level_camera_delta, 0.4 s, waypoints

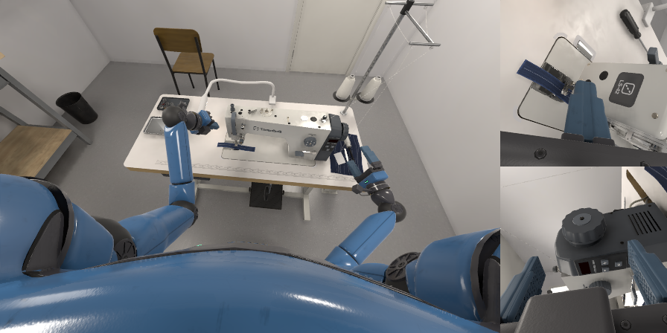R 429 586 385, -21 0 98, -1 100 0, 94. L -154 582 548, 42 73 53, 77 -60 21, 0. Camera 744, 0 86 50, 100 0 0

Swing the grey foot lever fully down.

R500500500 L519440564481525459501
